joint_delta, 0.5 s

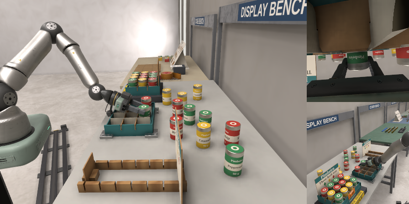R joints -62 53 -57 133 18 -37 -141, 587 12 81, 87 -32 -38, 34 94 0, 50. Torso joints 480. Base. Camera 467 -835 449, 18 91 -36, 98 -21 -5

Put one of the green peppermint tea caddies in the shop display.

R495512500497516501498515 B500500500
